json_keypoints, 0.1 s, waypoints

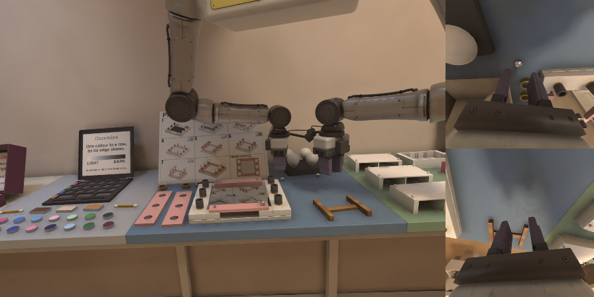R 180 -100 84, 0 0 -100, 77 -64 0, 33. L 257 69 63, 0 0 -100, -99 -13 0, 33. Base. Camera -643 -123 361, 88 40 -24, 40 -92 -8
{"right": {"points": [180.0, -99.4, 204.3, 159.4, -82.7, 84.3, 200.1, -116.6, 84.3]}, "left": {"points": [257.6, 69.3, 182.8, 230.8, 65.7, 62.9, 283.4, 72.7, 62.7]}, "base": [0.0, 0.0, 0.000]}

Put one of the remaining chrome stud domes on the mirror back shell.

{"right": {"points": [179.6, -98.1, 203.7, 159.0, -81.4, 83.7, 199.7, -115.3, 83.7]}, "left": {"points": [260.8, 65.5, 174.8, 234.6, 61.3, 54.8, 286.8, 70.3, 54.8]}, "base": [-0.1, 0.2, -0.001]}
